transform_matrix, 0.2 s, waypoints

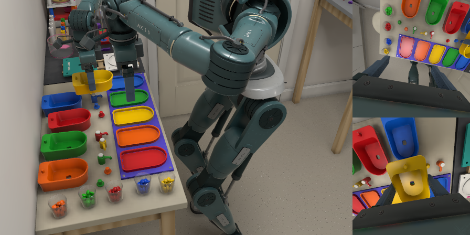R 483 -45 104, 0 -1 -100, 1 -100 1, 79. L 390 240 260, 0 0 -100, 0 -100 0, 110. Base. Camera 456 1056 801, -18 -76 -63, -97 23 0
right matrix: 1.000 0.013 0.002 0.483 0.013 -1.000 -0.010 -0.045 0.002 0.010 -1.000 0.104; gripper: 0.079
left matrix: 1.000 0.000 -0.001 0.390 0.000 -1.000 0.000 0.240 -0.001 0.000 -1.000 0.260; gripper: 0.110
base: 0.000 0.000 0.000

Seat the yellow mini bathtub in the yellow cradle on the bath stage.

right matrix: 1.000 0.006 -0.005 0.444 0.006 -1.000 -0.007 -0.009 -0.005 0.007 -1.000 0.103; gripper: 0.069
left matrix: 1.000 0.000 0.000 0.390 0.000 -1.000 0.000 0.240 0.000 0.000 -1.000 0.260
